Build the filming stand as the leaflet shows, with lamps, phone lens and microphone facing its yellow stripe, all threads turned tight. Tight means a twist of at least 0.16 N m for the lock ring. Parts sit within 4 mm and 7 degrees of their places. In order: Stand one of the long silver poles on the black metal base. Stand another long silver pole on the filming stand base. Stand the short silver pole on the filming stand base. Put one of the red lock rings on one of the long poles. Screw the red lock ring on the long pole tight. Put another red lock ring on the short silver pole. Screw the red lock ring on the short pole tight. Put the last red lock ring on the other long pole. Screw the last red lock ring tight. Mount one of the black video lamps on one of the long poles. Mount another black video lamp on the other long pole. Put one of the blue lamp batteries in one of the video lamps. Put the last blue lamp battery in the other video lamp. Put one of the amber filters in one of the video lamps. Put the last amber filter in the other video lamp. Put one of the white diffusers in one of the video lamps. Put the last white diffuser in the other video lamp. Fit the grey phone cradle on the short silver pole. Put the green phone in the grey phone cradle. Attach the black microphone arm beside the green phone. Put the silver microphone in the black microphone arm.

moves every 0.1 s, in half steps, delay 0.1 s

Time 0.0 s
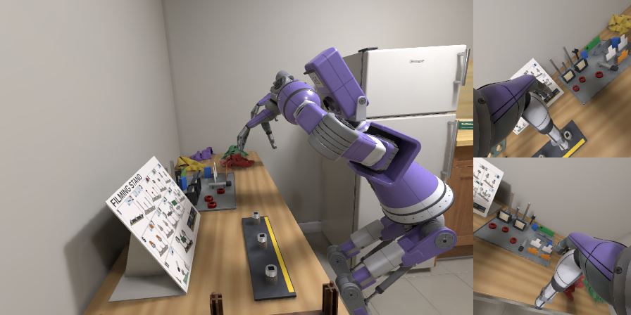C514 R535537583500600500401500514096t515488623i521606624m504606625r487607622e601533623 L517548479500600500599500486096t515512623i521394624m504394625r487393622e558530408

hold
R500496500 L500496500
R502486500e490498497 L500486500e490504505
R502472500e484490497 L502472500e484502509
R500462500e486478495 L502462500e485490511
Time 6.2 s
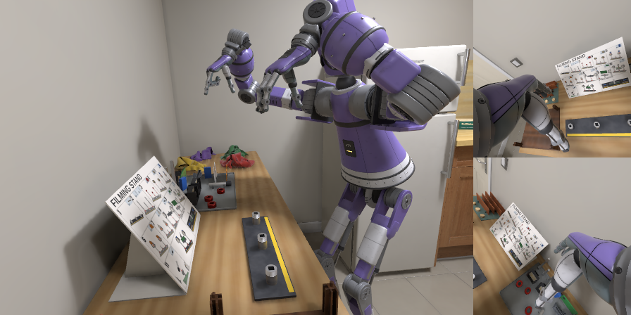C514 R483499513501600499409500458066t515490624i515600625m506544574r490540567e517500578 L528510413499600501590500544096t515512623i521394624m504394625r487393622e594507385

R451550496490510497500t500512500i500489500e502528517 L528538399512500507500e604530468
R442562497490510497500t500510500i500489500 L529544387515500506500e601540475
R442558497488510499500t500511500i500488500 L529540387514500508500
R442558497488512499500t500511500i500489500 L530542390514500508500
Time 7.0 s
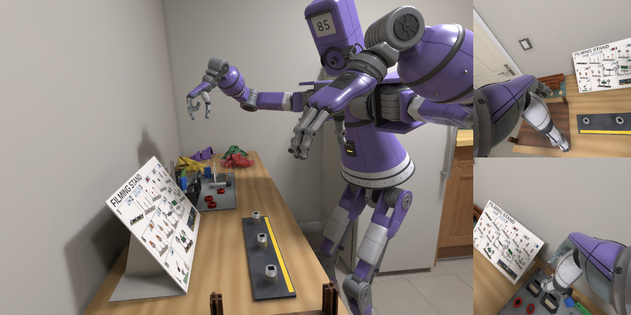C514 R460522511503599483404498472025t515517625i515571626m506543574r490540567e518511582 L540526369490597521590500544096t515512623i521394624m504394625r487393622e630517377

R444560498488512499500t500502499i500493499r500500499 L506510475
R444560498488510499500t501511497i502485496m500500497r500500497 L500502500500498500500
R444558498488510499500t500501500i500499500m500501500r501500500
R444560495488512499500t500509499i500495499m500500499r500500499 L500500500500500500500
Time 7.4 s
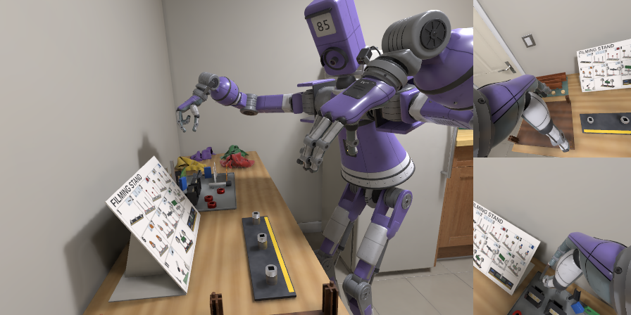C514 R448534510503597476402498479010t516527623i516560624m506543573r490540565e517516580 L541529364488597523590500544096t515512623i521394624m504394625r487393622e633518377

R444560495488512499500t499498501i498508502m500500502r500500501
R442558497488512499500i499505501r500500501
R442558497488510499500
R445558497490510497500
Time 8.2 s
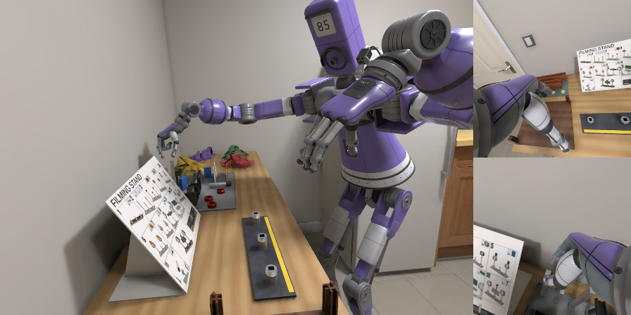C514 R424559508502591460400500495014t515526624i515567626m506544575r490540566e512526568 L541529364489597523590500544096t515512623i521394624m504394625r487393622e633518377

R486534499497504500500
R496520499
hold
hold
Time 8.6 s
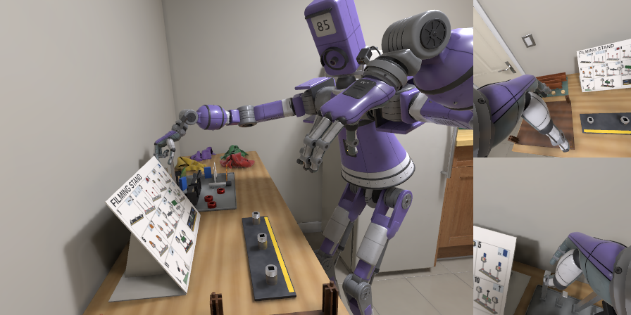C514 R421565508501591458400500498014t515526624i515567626m506544575r490540566e511529564 L541529364489597523590500544096t515512623i521394624m504394625r487393622e633518377

hold
R501514498
R501528498500498500500
R501534498
R500530500
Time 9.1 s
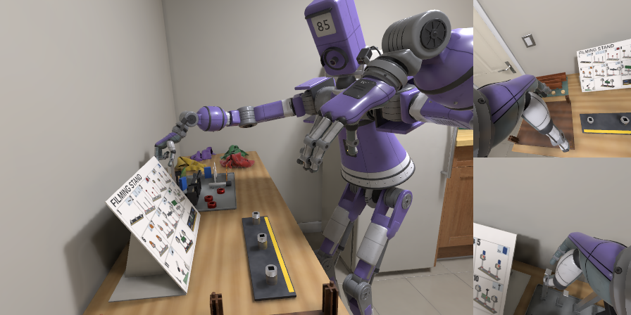C514 R421568508501591458400500497014t515526624i515567626m506544575r490540566e511530564 L541529364489597523590500544096t515512623i521394624m504394625r487393622e633518377

R500520500
hold
hold
Rt500502500i500497500
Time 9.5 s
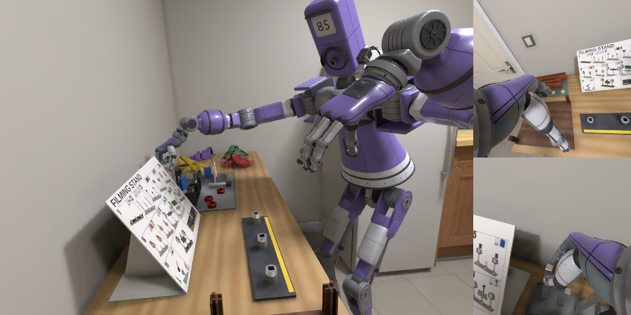C514 R421572508501591458400500497014t515526624i515567626m506544575r490540566e512532564 L541529364489597523590500544096t515512623i521394624m504394625r487393622e633518377

Rt500505500i500494500
hold
Rt500504500i500494500
Rt500503500i501494500
Rt500503500i501494500
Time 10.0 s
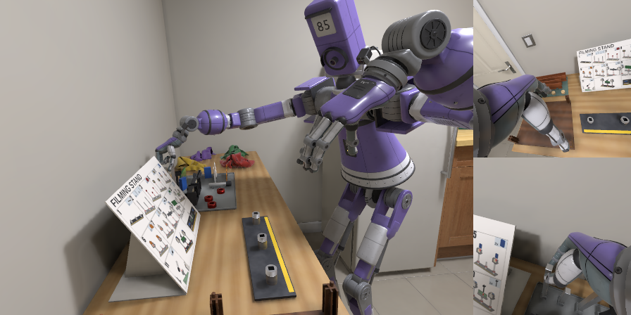C514 R421572508501591458400500497007t515531624i515561626m506544575r490540566e512532564 L541529364489597523590500544096t515512623i521394624m504394625r487393622e633518377

Rt500504500i501494500
Rt500503499i500496498m500500499
Rt501508497i501491496m500500497r500500498
Rt501513496i502487495r500500497
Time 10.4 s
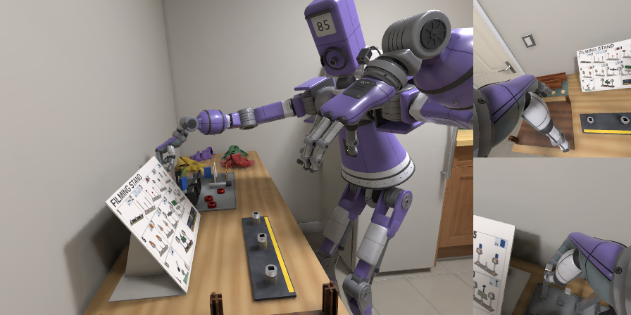C514 R421572508501591458400500497004t515531625i516557626m506544574r490540566e512532564 L541529364489597523590500544096t515512623i521394624m504394625r487393622e633518377

Rm500500497
R501492498m500500497r500500497
R501484498m500500497r500500497
R500472500i502488495m500500497
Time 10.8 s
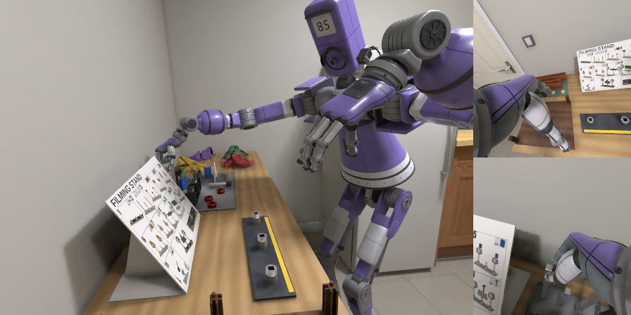C514 R421572507501591458400500497003t515532624i516556626m506544571r490540563e512532564 L541529364489597523590500544096t515512623i521394624m504394625r487393622e633518377

R500464500t502513496m500500497r500500497
R500458500
R500462500m500500497r500501497
R500476500
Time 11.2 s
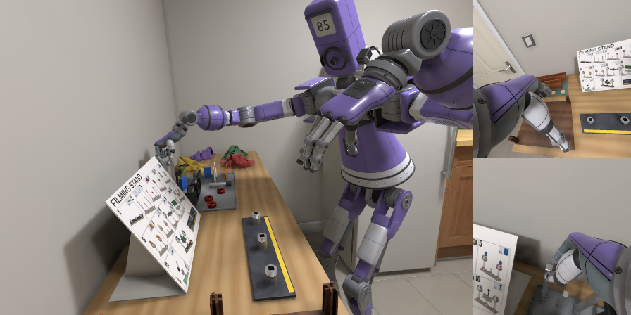C514 R421565507501591458400500497003t515532624i516556625m506544567r490540559e511529565 L541529364489597523590500544096t515512623i521394624m504394625r487393622e633518377

R500490500m500500497r500501498
hold
hold
R500472500i502488496m500501498r500501499
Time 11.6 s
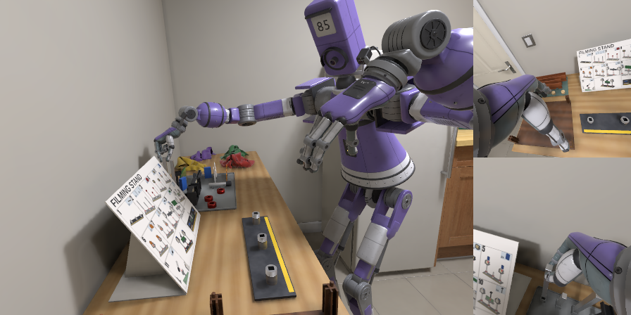C514 R421561508501591458400500497003t515533624i516556625m506544564r490541557e511528565 L541529364489597523590500544096t515512623i521394624m504394625r487393622e633518377

R500440500
R500406500
R500386500
R500376500
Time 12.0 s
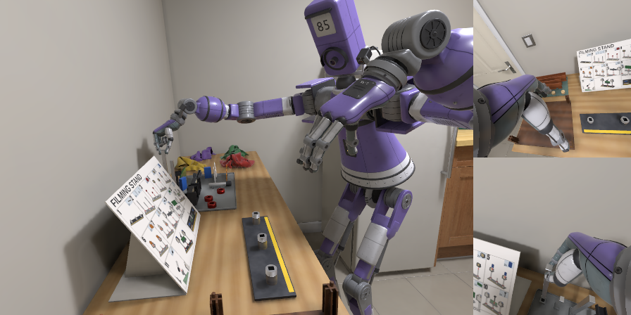C514 R421550508501591458400500497003t515533624i516557626m506545562r490542556e510523564 L541529364489597523590500544096t515512623i521394624m504394625r487393622e633518377

R501378498 L500500500
R505390494
R508404489
R516420479
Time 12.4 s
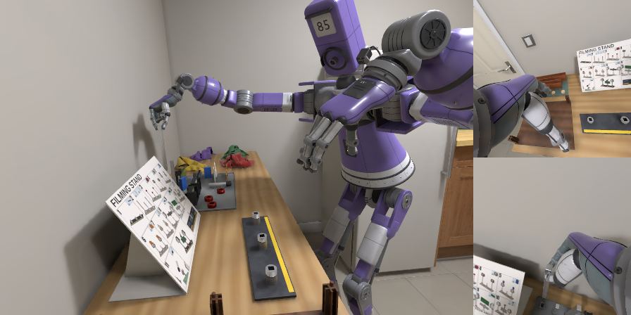C514 R422525507501591458400500497003t515533624i516557626m506545562r490542556e509510559 L541529364489597523590500544096t515512623i521394624m504394625r487393622e633518377

R524434471
R531452461
R539464451
R547482440
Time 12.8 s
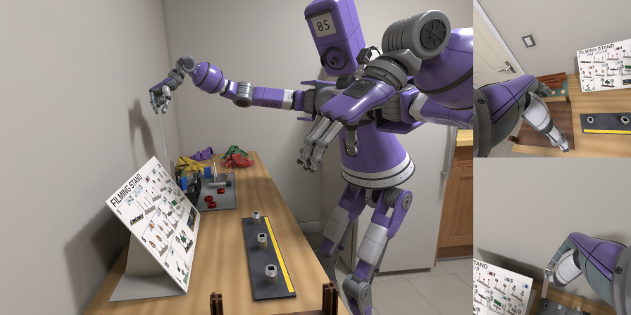C514 R426511501501591458400500497003t515533624i516557626m506545562r490542556e509503555 L541529364489597523590500544096t515512623i521394624m504394625r487393622e633518377

R552498434
R560514423
R568526416
R570536413
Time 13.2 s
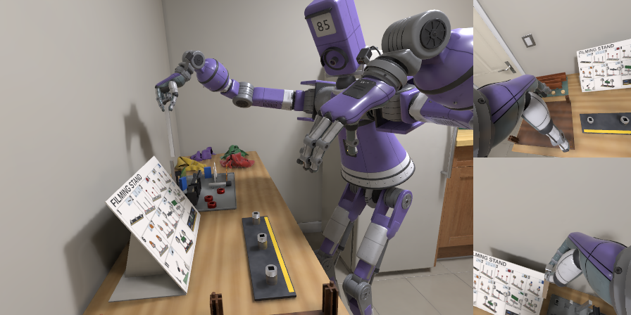C514 R438510487501591458400500497003t515533624i516557626m506545562r490542556e508504554 L541529364489597523590500544096t515512623i521394624m504394625r487393622e633518377

R572542409
R571544411
R572544409
R574544408
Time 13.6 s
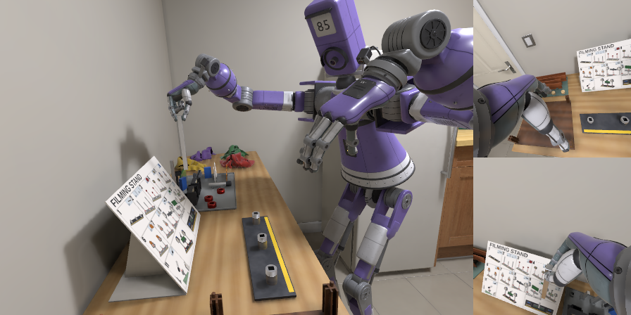C514 R453518468501591458400500497003t515533624i516557626m506545562r490542556e507509550 L541529364489597523590500544096t515512623i521394624m504394625r487393622e633518377

R570544410
R571544408
R572544409500500497500
R572542409
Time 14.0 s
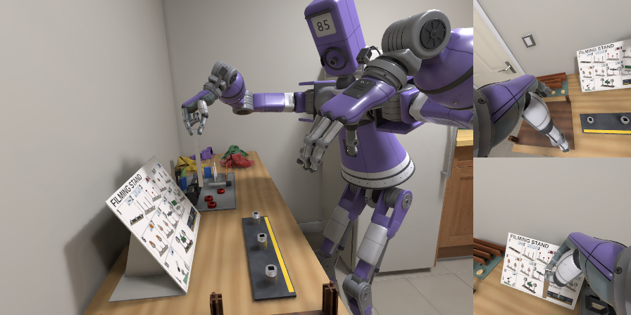C514 R468528448501591458400500497003t515533624i516557626m506545562r490542556e507512539 L541529364489597523590500544096t515512623i521394624m504394625r487393622e633518377

R571544411
R571544411
R572544409
R572544409
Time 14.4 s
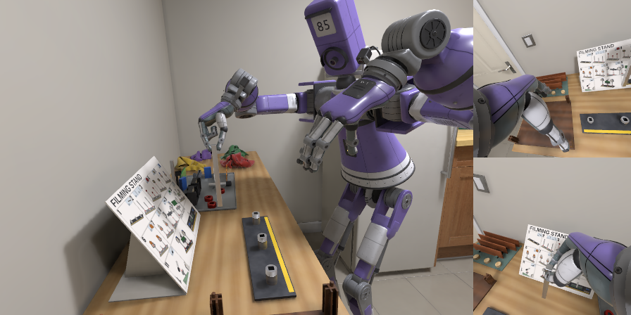C514 R483537429502591458400501497003t515533624i516557626m506545562r490542556e509515523 L541529364489597523590500544096t515512623i521394624m504394625r487393622e633518377

R571544411
R574546408
R572544409
R574542411e555484416
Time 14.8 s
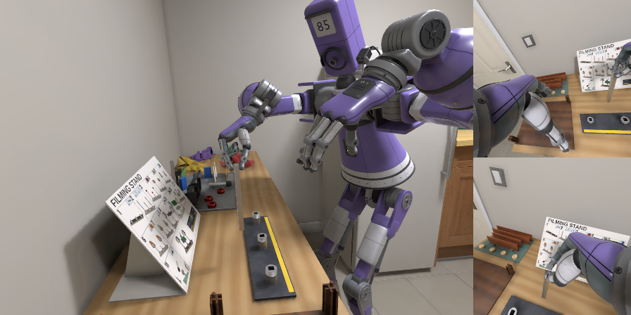C514 R499547409502591458400501497003t515533624i516557626m506545562r490542556e516518505 L541529364489597523590500544096t515512623i521394624m504394625r487393622e633518377

R570544413e561480418
R552542434t503512496r499501500
R534540458
R513524482
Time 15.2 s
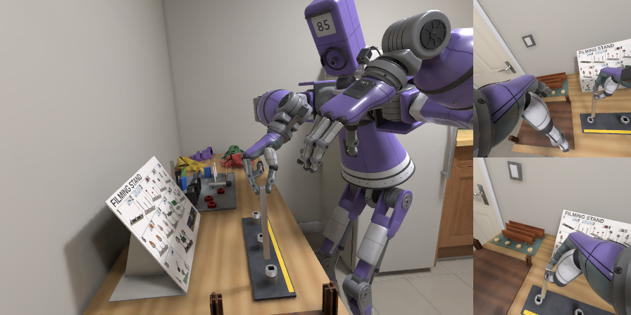C514 R512556392502591458400501497003t515533624i516557626m506545562r490543556e528516488 L541529364489597523590500544096t515512623i521394624m504394625r487393622e633518377

hold
hold
hold
R500500500499498504500
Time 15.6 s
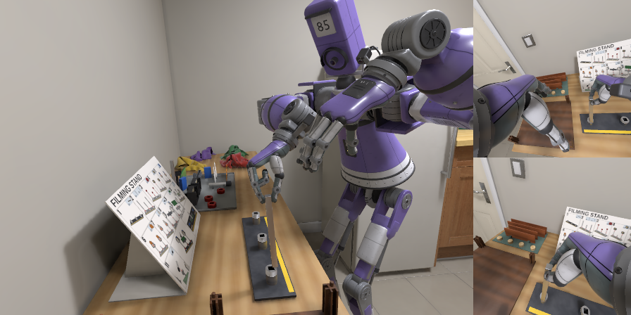C514 R514559390502591458400501497003t516533624i516557626m506545562r489543556e530518486 L541529364489597523590500544096t515512623i521394624m504394625r487393622e633518377

R502502501498496509500
R500502503500498507500
hold
hold
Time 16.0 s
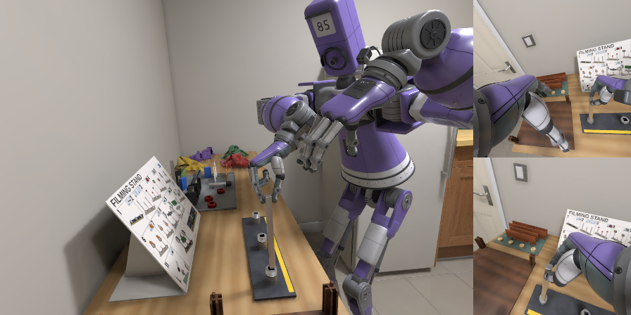C514 R514560390499590457400497496003t516533624i516557626m506545562r489543556e530518487 L541529364489597523590500544096t515512623i521394624m504394625r487393622e633518377

hold
hold
R500504500
R500506500
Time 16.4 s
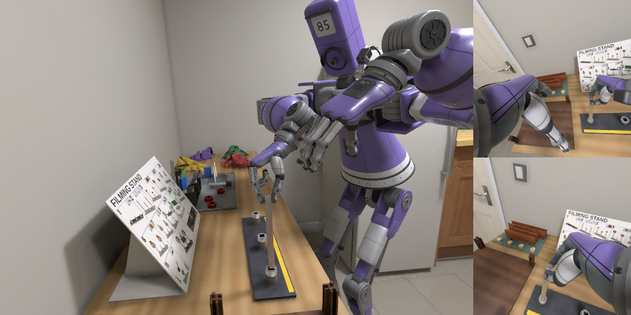C514 R514560390499590457400496496003t516533624i516557626m506545562r489543556e530518487 L541529364489597523590500544096t515512623i521394624m504394625r487393622e633518377

R500508500
R500508500t500512496
R501508498
R500500500
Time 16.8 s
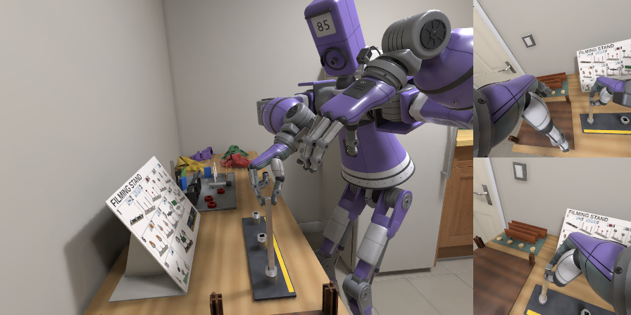C514 R514561390499590457400496496003t516533624i516557626m506545562r489543556e530519487 L541529364489597523590500544096t515512623i521394624m504394625r487393622e633518377

hold
hold
hold
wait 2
R500496500502498501500
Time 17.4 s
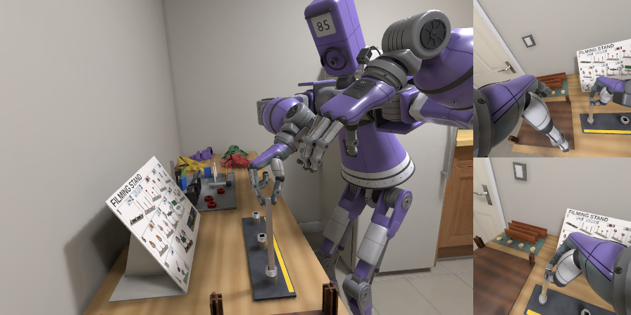C514 R514561390499590457400497496003t516533624i516557626m506545562r489543556e530519487 L541529364489597523590500544096t515512623i521394624m504394625r487393622e633518377

R500494500
R501494498500500503500
R504496495502500504500
hold
